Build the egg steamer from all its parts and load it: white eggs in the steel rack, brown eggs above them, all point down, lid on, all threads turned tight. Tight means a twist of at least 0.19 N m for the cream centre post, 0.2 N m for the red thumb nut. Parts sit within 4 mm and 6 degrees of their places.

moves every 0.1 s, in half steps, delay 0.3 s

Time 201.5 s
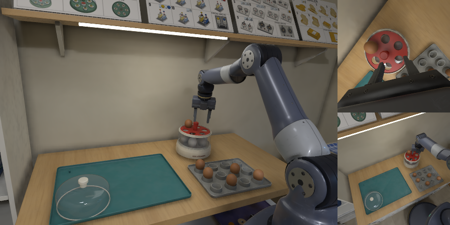C518 R549592503502599517599500488055e573507419

R567536416495492501500
R566536418494492499500
R566538418494490499500
R565540420494490499500
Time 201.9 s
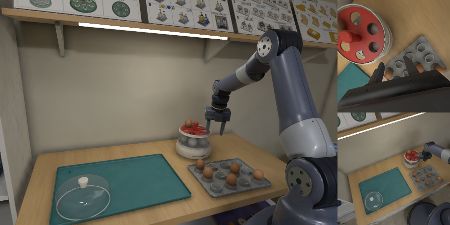C518 R563600486500599513600500495055e581497410

R562544425494492499500
R551550437496494500500
R534554457496496500500
R519544476
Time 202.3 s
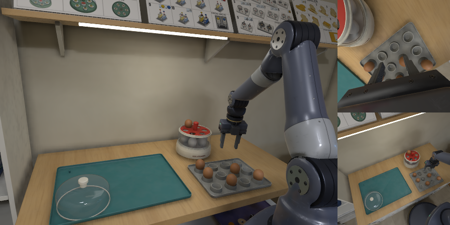C518 R578609468500600509600500503055e587491403

R508520491500498500500
hold
hold
hold
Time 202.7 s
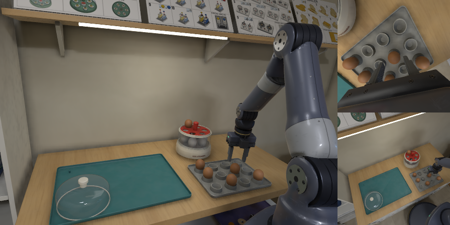C518 R584619460500600507600500505055e590492405

hold
hold
R498500499
hold
R500500500
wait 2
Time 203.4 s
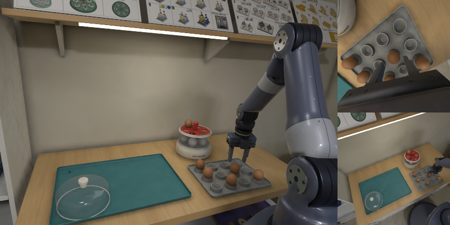C518 R584619460500600507600500506055e590492405

R500522500
R500542500
R502548501
R503540499
R501522498
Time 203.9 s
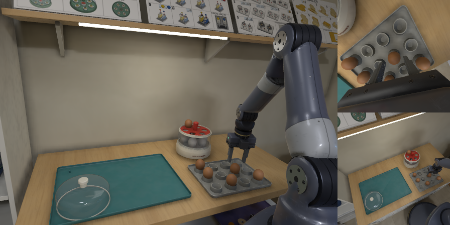C518 R584621460500600507600500506055e590493406

hold
hold
R500498500500500500482
hold
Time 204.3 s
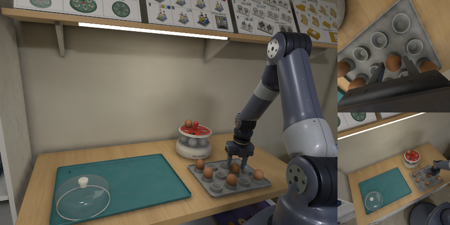C518 R584629460500600507600500506055e589498413

hold
R501500498
hold
hold
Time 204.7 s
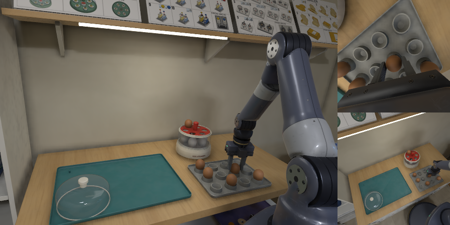C518 R584629460500600507600500506041e589498413

R495464504
R487428511
R470414524500498500500
R455418538
R443428550500498500500
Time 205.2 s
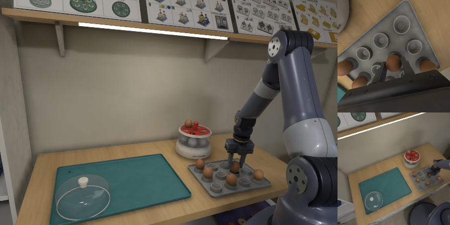C518 R583624461500600507600500506041e589496411

R437440556500496500500
R432450562500496500500
R430456566500496500500
R430460566500496500500
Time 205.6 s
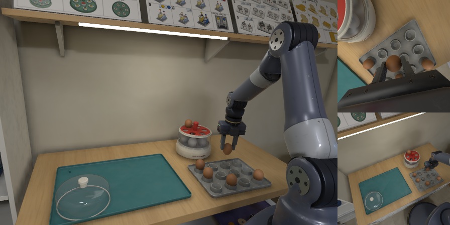C518 R573608470500600507600500507041e586492404

R428458565502496501500
R429458563501496503500
R429460563
R428462565500496500500
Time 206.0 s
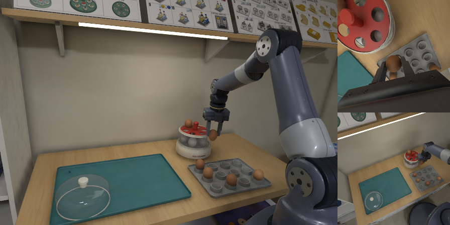C518 R557598485500600507599499510041e580496409

R427468566
R431484564502496501500
R436504558502496501500
R455530541
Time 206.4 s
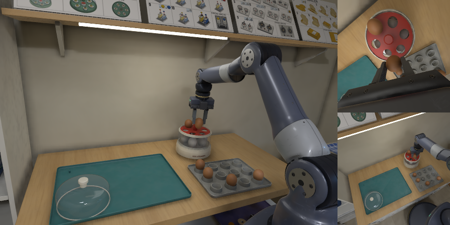C518 R541590499500600506599499513041e572506418

R474548524502498501500
R492532509
R499510502
hold
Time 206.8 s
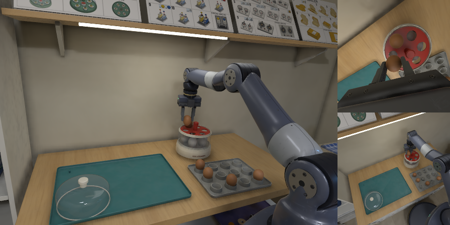C518 R529594510500600506599499515041e564522428

hold
hold
hold
R502498497
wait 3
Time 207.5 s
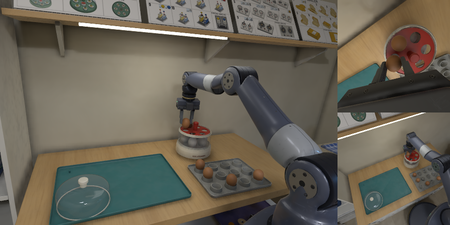C518 R528597511499600507599500515041e563525430

R505504499
R507512500
R504518500
R503522499
R501518498
